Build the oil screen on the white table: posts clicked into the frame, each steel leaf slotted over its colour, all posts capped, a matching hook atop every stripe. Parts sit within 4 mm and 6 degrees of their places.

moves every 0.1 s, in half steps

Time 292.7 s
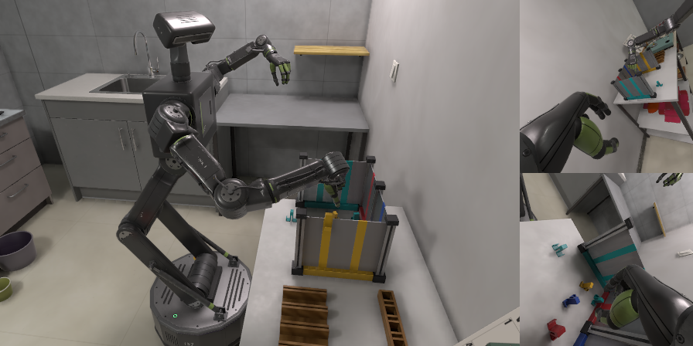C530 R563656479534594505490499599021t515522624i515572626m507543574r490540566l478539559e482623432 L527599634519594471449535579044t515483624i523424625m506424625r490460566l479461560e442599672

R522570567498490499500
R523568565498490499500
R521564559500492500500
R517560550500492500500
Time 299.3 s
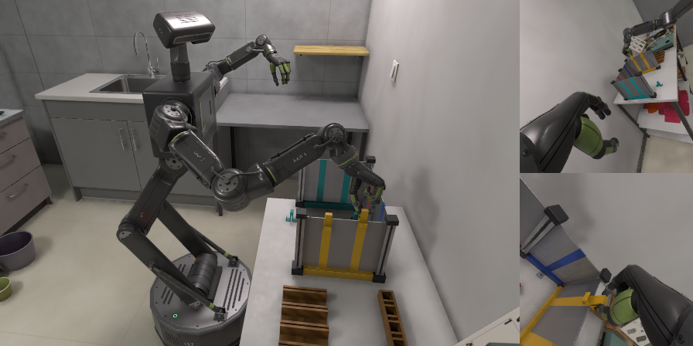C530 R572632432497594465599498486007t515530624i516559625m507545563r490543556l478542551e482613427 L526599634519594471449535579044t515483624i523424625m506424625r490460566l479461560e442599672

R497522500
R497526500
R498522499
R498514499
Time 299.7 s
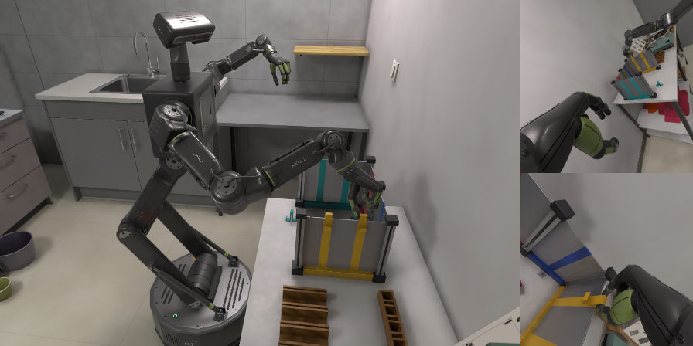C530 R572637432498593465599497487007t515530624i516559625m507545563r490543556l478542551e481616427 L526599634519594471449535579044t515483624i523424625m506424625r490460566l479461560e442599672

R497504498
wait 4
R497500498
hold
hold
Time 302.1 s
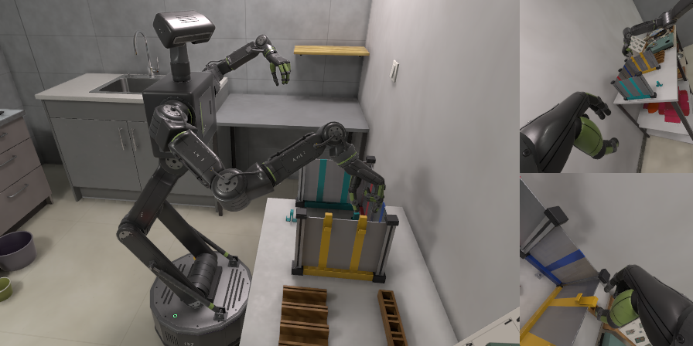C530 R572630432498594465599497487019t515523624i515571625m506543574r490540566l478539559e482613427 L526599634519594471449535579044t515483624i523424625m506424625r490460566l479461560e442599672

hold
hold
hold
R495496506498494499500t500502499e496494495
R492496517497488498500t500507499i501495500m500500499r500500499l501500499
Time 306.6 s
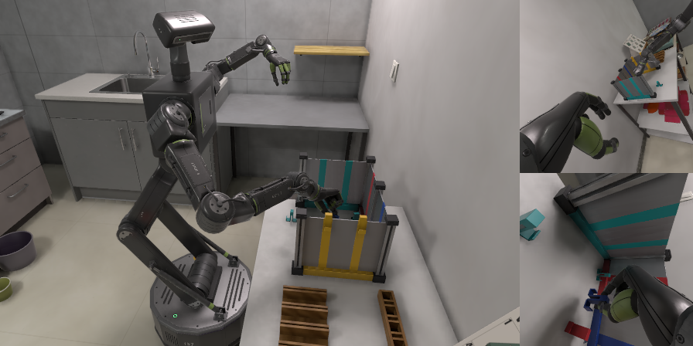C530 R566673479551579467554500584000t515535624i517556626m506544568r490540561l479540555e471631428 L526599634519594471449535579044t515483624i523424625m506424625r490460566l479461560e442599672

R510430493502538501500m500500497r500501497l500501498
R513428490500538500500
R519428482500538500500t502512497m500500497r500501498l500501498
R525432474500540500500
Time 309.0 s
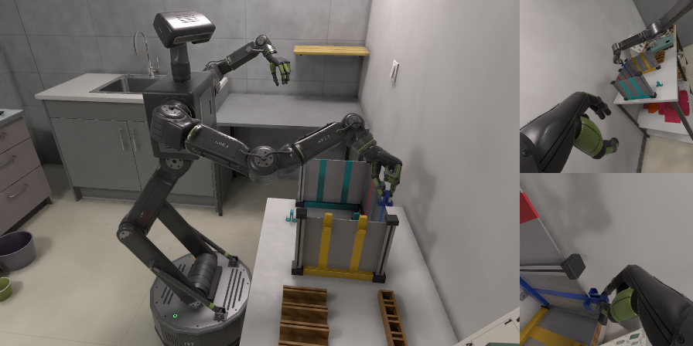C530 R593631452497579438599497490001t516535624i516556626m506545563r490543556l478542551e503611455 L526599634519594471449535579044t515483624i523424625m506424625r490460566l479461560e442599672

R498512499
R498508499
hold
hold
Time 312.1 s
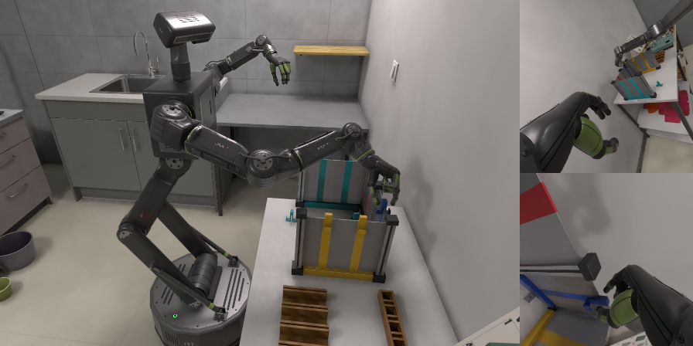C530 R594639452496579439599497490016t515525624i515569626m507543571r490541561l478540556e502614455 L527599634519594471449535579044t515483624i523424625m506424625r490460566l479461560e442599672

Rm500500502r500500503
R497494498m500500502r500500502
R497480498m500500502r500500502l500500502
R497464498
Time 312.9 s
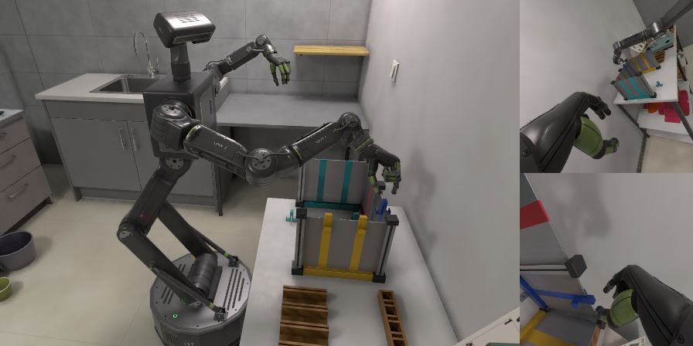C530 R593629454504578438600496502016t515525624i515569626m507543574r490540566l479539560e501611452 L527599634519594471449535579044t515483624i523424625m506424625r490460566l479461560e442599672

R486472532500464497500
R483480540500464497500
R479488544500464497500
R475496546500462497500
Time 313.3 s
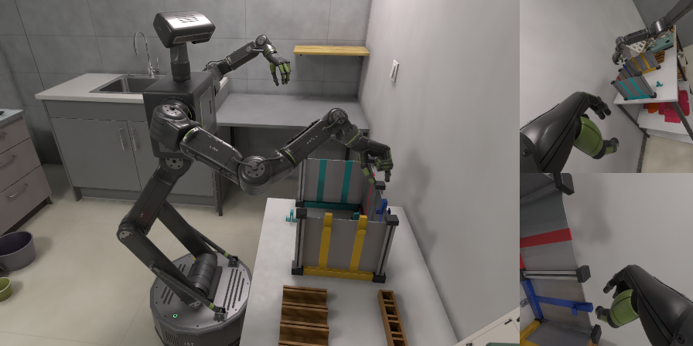C530 R590626463523577441596494529016t515525624i515569626m507543574r490540566l479539560e497614445 L526599634519594471449535579044t515483624i523424625m506424625r490460566l479461560e442599672

R472500544498462499500
R472502544498462499500
R481496545500464497500
R488490549498464499500
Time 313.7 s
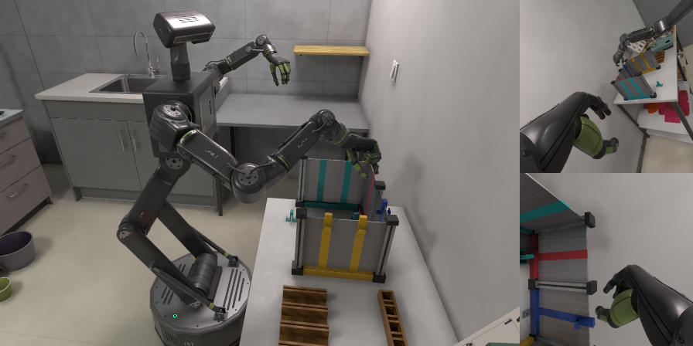C530 R586626473540576449584493554016t515525624i515569626m507543574r490540566l479539560e493617441 L526599634519594471449535579044t515483624i523424625m506424625r490460566l479461560e442599672

R496488552498462499500
R502492554498462499500
R503508552498464499500
R504528548498462499500
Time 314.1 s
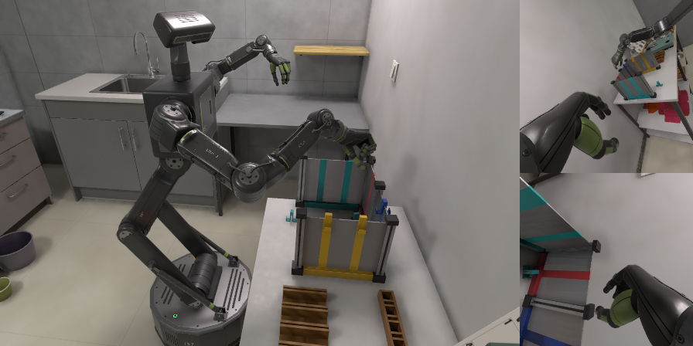C530 R587626486553575460565494575016t515525624i515569626m507543574r490540566l479539560e493617441 L527599634519594471449535579044t515483624i523424625m506424625r490460566l479461560e442599672

R503548540497462500500
R503558530497462500500
R501570521499462502500
R499576514499462502500
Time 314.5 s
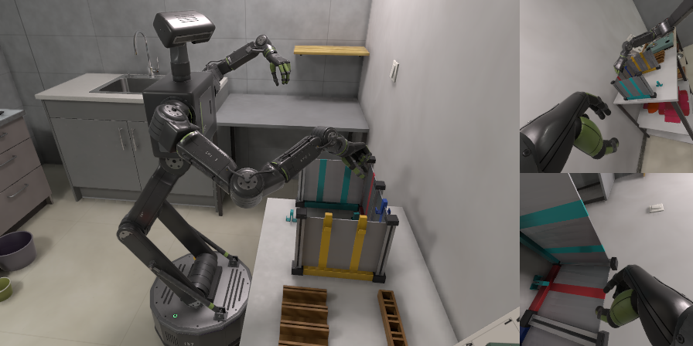C530 R589640493562575475542496591016t515525624i515569626m507543574r490540566l479539560e491621441 L527599634519594471449535579044t515483624i523424625m506424625r490460566l479461560e442599672

R497584510498462503500
R500586507498462503500
R499594504498462503500
R499596502498464506500
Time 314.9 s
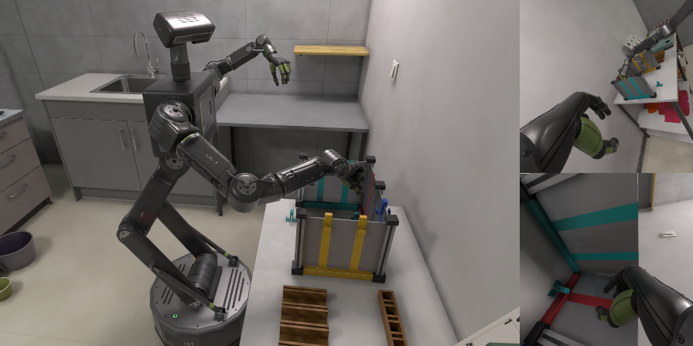C530 R589660495564576491515498599016t515525624i515569626m507543574r490540566l479539560e490626442 L526599634519594471449535579044t515483624i523424625m506424625r490460566l479461560e442599672

R499596502498466506500
R498588499499468504500
R497568498499474504500
R497546498499482504500
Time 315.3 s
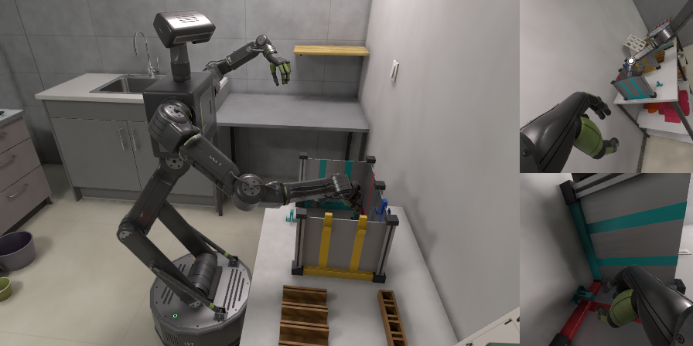C530 R589677496562579504495499600016t515525624i515569626m507543574r490540566l479539560e491631450 L527599634519594471449535579044t515483624i523424625m506424625r490460566l479461560e442599672

R498522499499490502500
R498506499
hold
hold
R497510498t500505500i500494500
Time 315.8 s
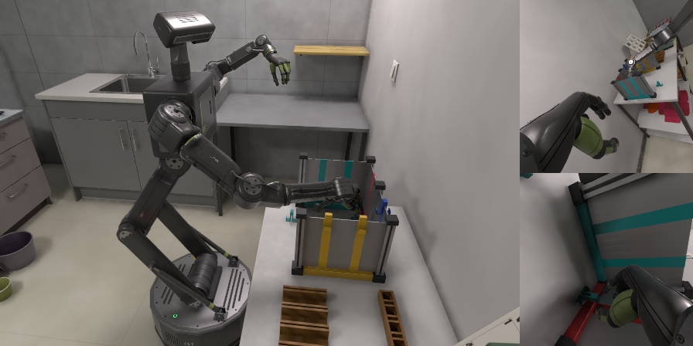C530 R589679496561579506492499600016t515525624i515569626m507543574r490540566l479539560e493631453 L526599634519594471449535579044t515483624i523424625m506424625r490460566l479461560e442599672

R497524498
R497526498i500494500
R498516499t499504500i500493500
R498508499t499503500i500494500
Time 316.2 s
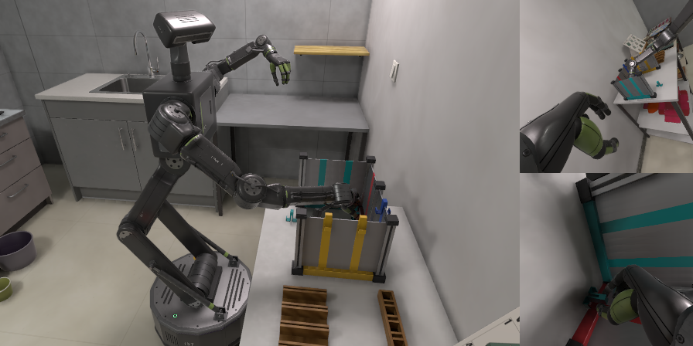C530 R589684496561579506492499600006t515531624i515561626m507543574r490540566l479539560e492633455 L527599634519594471449535579044t515483624i523424625m506424625r490460566l479461560e442599672

Rt500504500i501493500
Rt500504500i501493500
Rt500504500i501493499
Ri501495498
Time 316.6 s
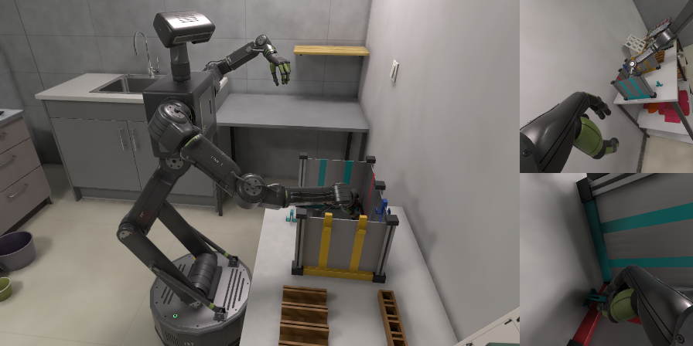C530 R589684496561579505492499600002t515532625i516556627m507543574r490540566l479539560e493633455 L526599634519594471449535579044t515483624i523424625m506424625r490460566l479461560e442599672

R497496498t501508497i501492496m500500498r500500498l500501498
R497480498500502500500t502513495i502489495m500500497r500500497l501500497
R498460499500506500500m500500497
R499432502498512499500i502488496m500500497r500500497l501500497e497476465
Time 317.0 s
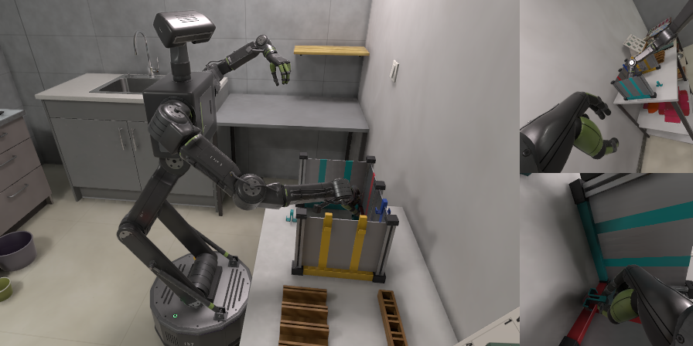C530 R589679496561579503495500600001t515534624i516555625m507543571r490540563l479539557e492632453 L527599634519594471449535579044t515483624i523424625m506424625r490460566l479461560e442599672

R496410505498516499500m500500497r500500497
R494396508497518500500m500500497l500500497
R493392512497516500500t501511497m500500497r500500497l500500498
R490392523497512500500
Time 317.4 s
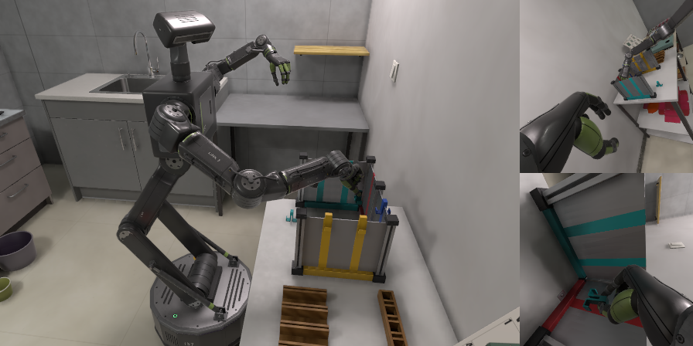C530 R588657498561579494507502600001t515534624i516555626m507543567r490540560l479539554e492624445 L526599634519594471449535579044t515483624i523424625m506424625r490460566l479461560e442599672

R487394530500510500500m500500497r500501497l500501498
R480406540
R475416543e516462499
R477424537502502501500t502512497m500501498r499501499l500501499
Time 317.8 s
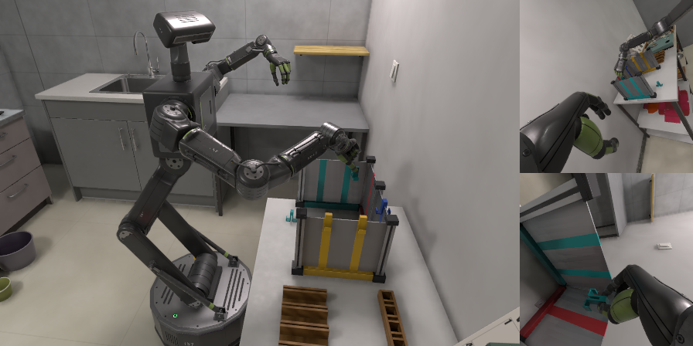C530 R584638506561579492510503599001t515534624i516555626m507543565r490541557l479540552e495616444 L527599634519594471449535579044t515483624i523424625m506424625r490460566l479461560e442599672

R483430530503502500500
R490444543503502500500
R495460556503504500500m500501499r500501499l500501499
R497480550503504500500
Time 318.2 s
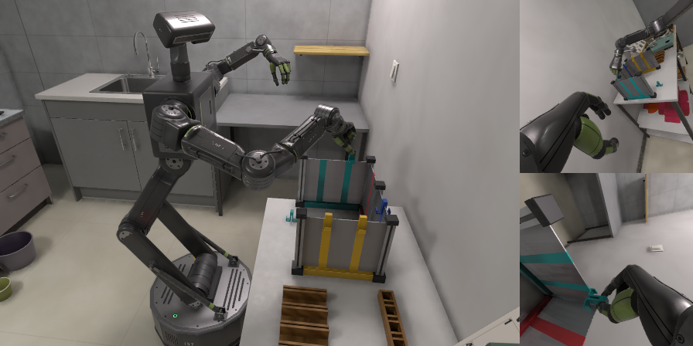C530 R582628516561579492513501599001t515534624i516555626m507545563r490542557l478541551e499611447 L526599634519594471449535579044t515483624i523424625m506424625r490460566l479461560e442599672

R496498535
R498504516
hold
R497498498
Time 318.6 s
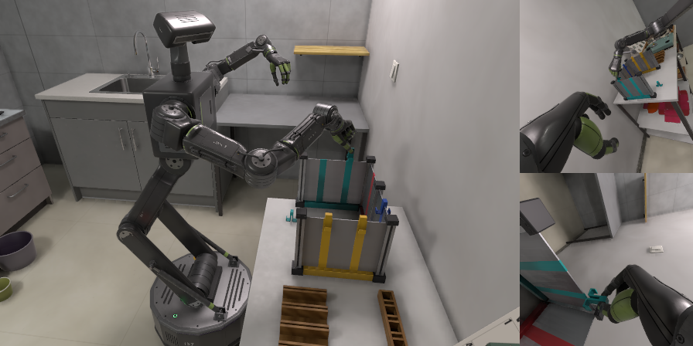C530 R582629520561579492513500599002t515534624i516555626m507545563r490542556l478542551e501611450 L527599634519594471449535579044t515483624i523424625m506424625r490460566l479461560e442599672

hold
hold
R497504500504502498500
R496510502508504499500
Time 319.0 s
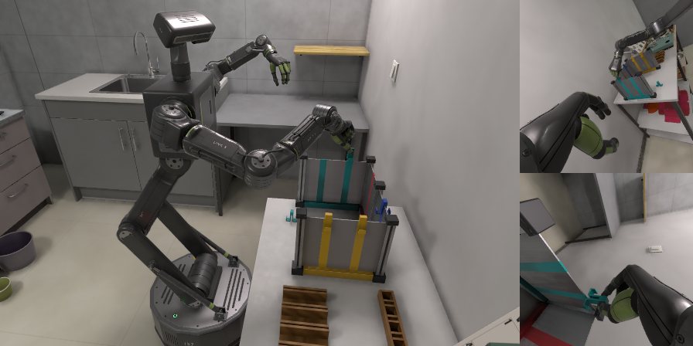C530 R582629520561579492514498599002t515534624i516555626m507545563r490542556l478542551e500611450 L527599634519594471449535579044t515483624i523424625m506424625r490460566l479461560e442599672

R497510500
R497506498
R498508499
R498512499
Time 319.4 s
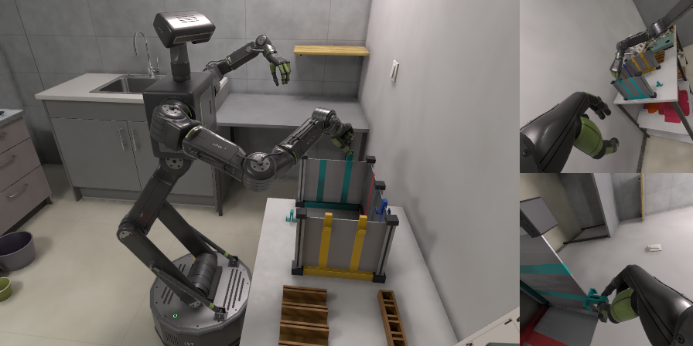C530 R582632520561579493515497599002t515534624i516555626m507545563r490542556l478542551e500613450 L526599634519594471449535579044t515483624i523424625m506424625r490460566l479461560e442599672

R497508498
R497502498
hold
hold
R498510499
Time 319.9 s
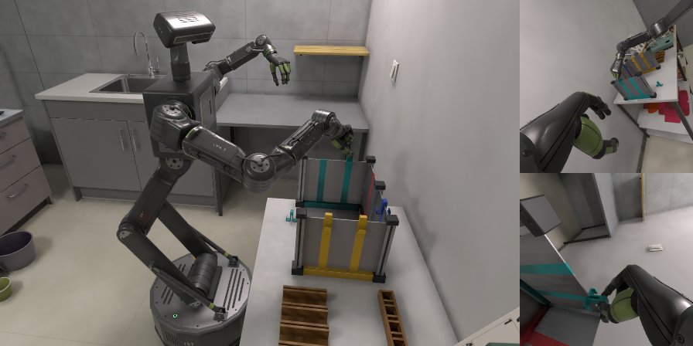C530 R582633520561579493515497599002t515534624i516555626m507545563r490542556l478542551e499614450 L526599634519594471449535579044t515483624i523424625m506424625r490460566l479461560e442599672

R498522499
R498526499
R498520499
R497512498
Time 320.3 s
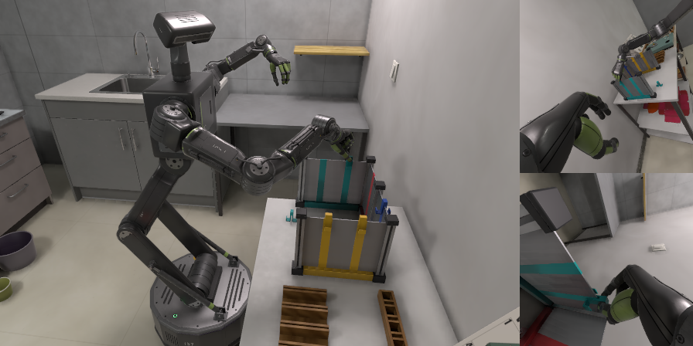C530 R583638520561579493515497599002t515534624i516555626m507545563r490542556l478542551e498617450 L527599634519594471449535579044t515483624i523424625m506424625r490460566l479461560e442599672

hold
hold
Rt501506498i501494498
R498496499t499500500i500499500
Rt500498500i500502500
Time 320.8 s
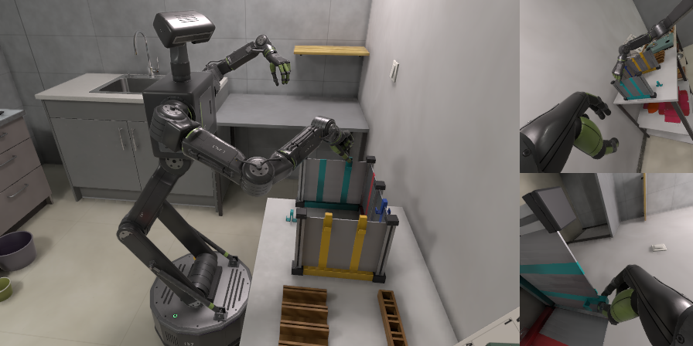C530 R582638520561579493515497599003t515533624i516556626m507545563r490542556l478542551e498617450 L526599634519594471449535579044t515483624i523424625m506424625r490460566l479461560e442599672

R498492499t500496500i499504500
R498480499t501490500i499513499m500500502r500499502l500499501
R498466499500502500500t501490500i499513499m500498506r500497503l500499503
R497464498503506500500t500495500i499509500m500499504r500499506
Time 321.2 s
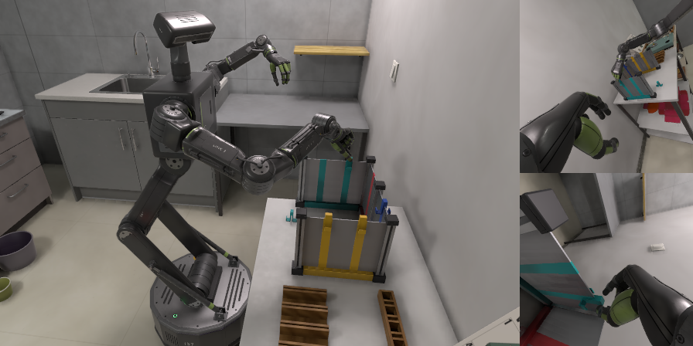C530 R583635520561579493516497599016t515525624i515566625m507545565r490541558l478541552e499615450 L527599634519594471449535579044t515483624i523424625m506424625r490460566l479461560e442599672

R496470495506512499500m499499507r500499504l501499506
R495480484509520502500t500502500m499500505r500500503
R493484472513528502500i500499500m500500505r500500502l500500503
R492494464516532502500m500500502r500500502l500500502
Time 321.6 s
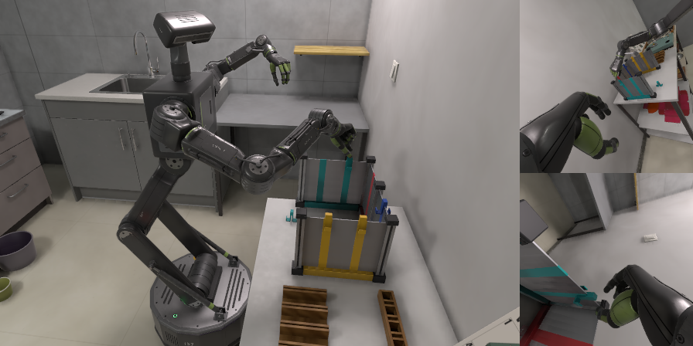C530 R582630517559580490529491595017t515525624i515570626m506543572r490540562l478540558e498615448 L527599634519594471449535579044t515483624i523424625m506424625r490460566l479461560e442599672

R491504463516534502500m500500502r500500502e481514475
R489512462516534502500r500500502l501499502
R489514462514534501500r500500502
R490518460514534501500r500500502
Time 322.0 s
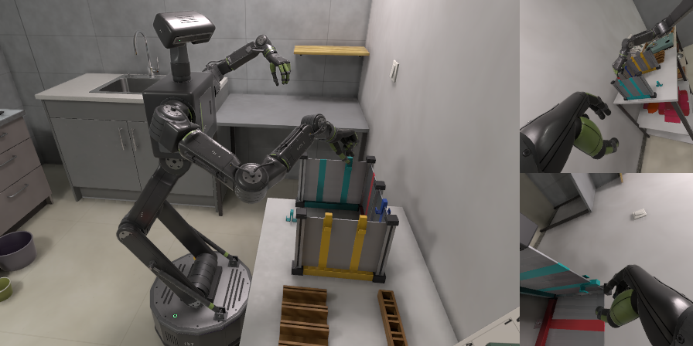C530 R580633509554583485552481583017t515525624i515569626m506543574r490540565l479539560e494619443 L526599634519594471449535579044t515483624i523424625m506424625r490460566l479461560e442599672

R490520460516534502500
R490524460515534504500
R489526459515534504500
R488530456516534502500
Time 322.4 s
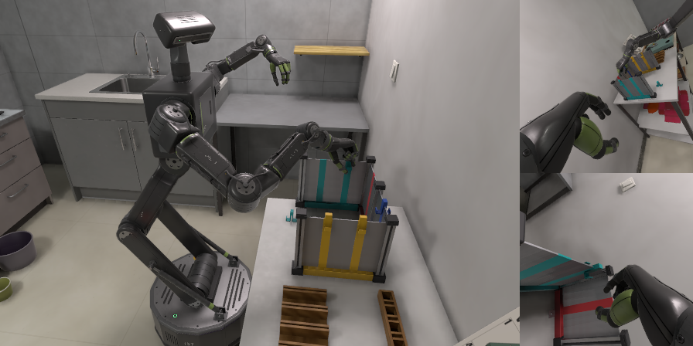C530 R578638501548586481572474565017t515525624i515569626m506543574r490540566l479539560e489626441 L526599634519594471449535579044t515483624i523424625m506424625r490460566l479461560e443599672

R488532453514534501500
R487536455514532501500
R488540453516534502500
R486546452515534504500
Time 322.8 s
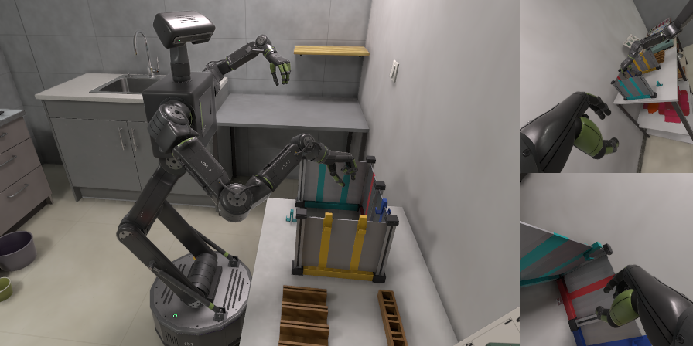C530 R576647491542589480586469541017t515525624i515569626m506543574r490540566l479539560e482633439 L526599634519594471449535579044t515483624i523424625m506424625r490460566l479461560e443599672

R487548450513534502500
R487550450514534501500
R487548450514534501500
R487548450514534501500e473524499
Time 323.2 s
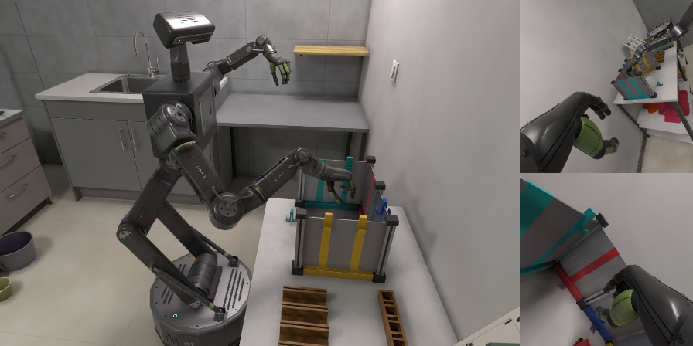C530 R573658481535591480593467515017t515525624i515569626m506543574r490540566l479539560e475640439 L526599634519594471449535579044t515483624i523424625m506424625r490460566l479461560e443599672

R489546452514534501500
R489544452516534502500
R489542454516534502500
R490540457514534501500
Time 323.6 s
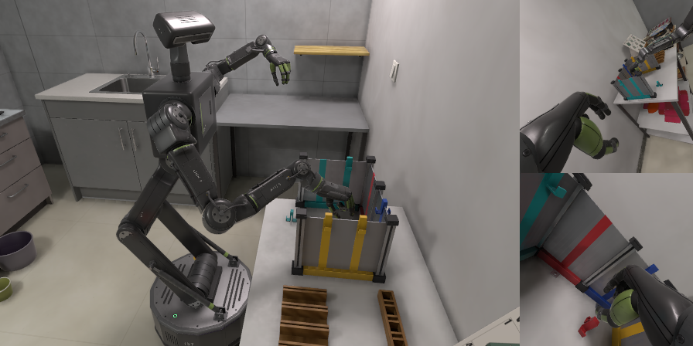C530 R571667471530594483594468487017t515525624i515569626m506543574r490540566l479539560e470645440 L526599634519594471449535579044t515483624i523424625m506424625r490460566l479461560e443599672

R490540460514534501500
R491538463514532501500
R491536468513528500500
R495528476510522500500
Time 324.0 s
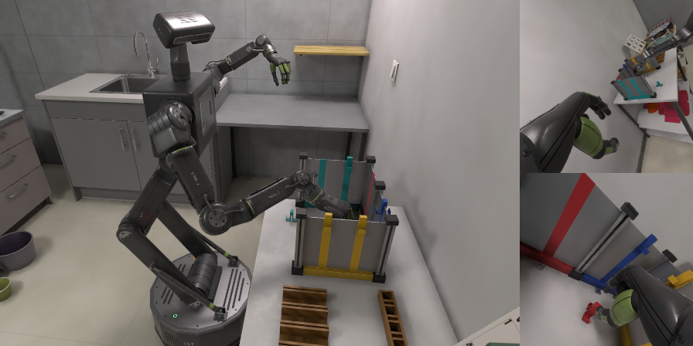C530 R570676463526596487588471462017t515525624i515569626m506543574r490540566l479539560e467649443 L526599634519594471449535579044t515483624i523424625m506424625r490460566l479461560e443599672

R495520486506516502500
R498508493503508500500
hold
hold
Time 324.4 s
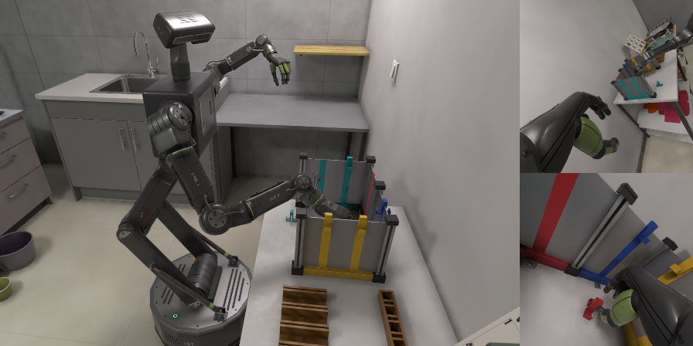C530 R569679461525596488585473455017t515525624i515569626m506543574r490540566l479539560e467650445 L527599634519594471449535579044t515483624i523424625m506424625r490460566l479461560e443599672

hold
hold
R499510502t500505500i501493500
R499524502
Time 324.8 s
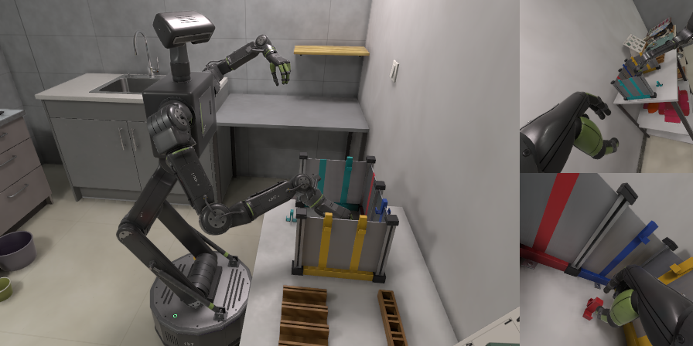C530 R569680461525596488585473455015t515526624i515568626m506543574r490540566l479539560e467650445 L526599634519594471449535579044t515483624i523424625m506424625r490460566l479461560e443599672

R499526502t500505500
R498518499t500504500i500493500
Rt500504500i500494500
Rt500504500i501493500
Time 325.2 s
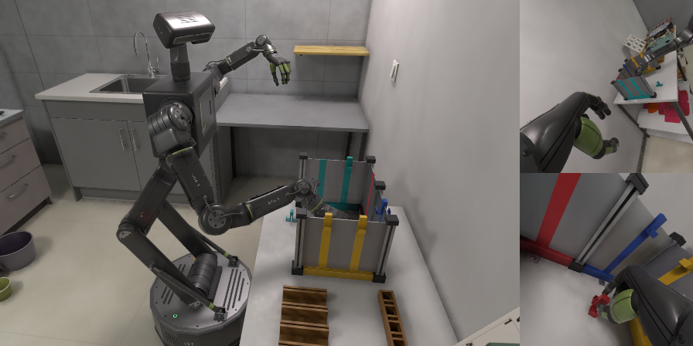C530 R569684462524596488585473455005t515532624i516559626m506543574r490540566l479539560e466652446 L527599634519594471449535579044t515483624i523424625m506424625r490460566l479461560e443599672

R498498499t500505500i501493500
Rt500501499i501497499
Rt500505498i501493497m500500499r500500499l500500499
R500496497t501510497i502489495m500500497r500500497l500500497
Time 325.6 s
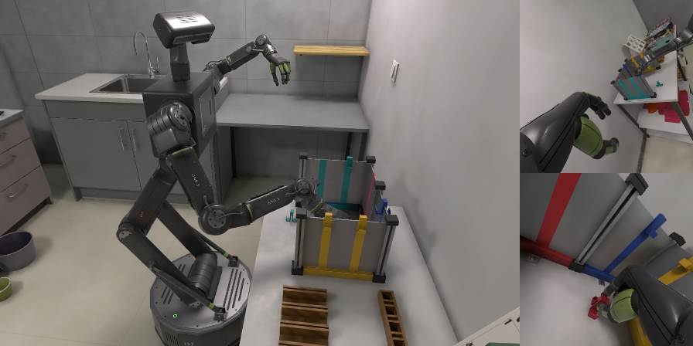C530 R569684462525596488585473455003t515532625i516556627m506543574r490540566l479539560e466652446 L526599634519594471449535579044t515483624i523424625m506424625r490460566l479461560e443599672

R500484497t501514496i501489495l501500497e506490492
R498464499500498500500i501490496m500500497r500500497
R500438500500492503500i501489496m500500497r500500497l501501497
R502420504502486504500i502489496m500500497
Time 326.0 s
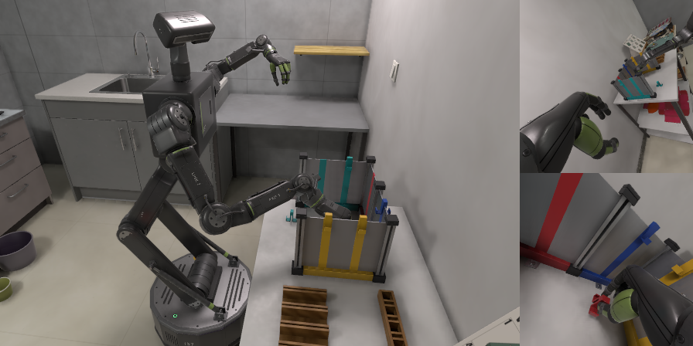C530 R570677462524596488586474457001t515534624i516555625m506544570r490540562l479539556e468649444 L527599634519594471449535579044t515483624i523424625m506424625r490460566l479461560e443599672

R510406517504482505500m500500497r500500497
R515406529504480505500t502512496m500500497r500500497l500500498
R527414548502478507500
R531426561502478507500m500500497r500501497l500500498
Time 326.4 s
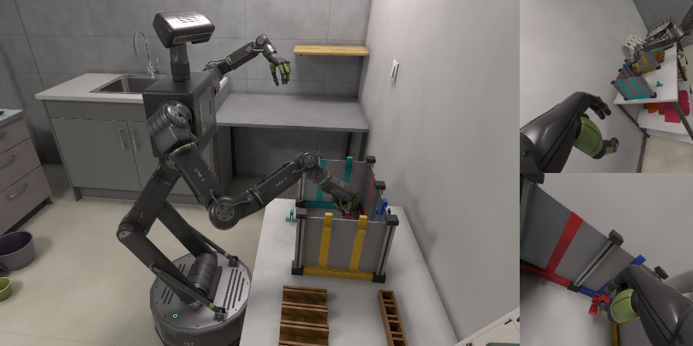C530 R573658469521598494593478470001t515534624i516555626m506544567r490540559l479540554e476642443 L526599634519594471449535579044t515483624i523424625m506424625r490460566l479461560e442599672

R528426566504480505500e561460526
R523420563502482504500
R526416555502484504500t502512497m500501498r499501499l500501499
R535416549502488504500
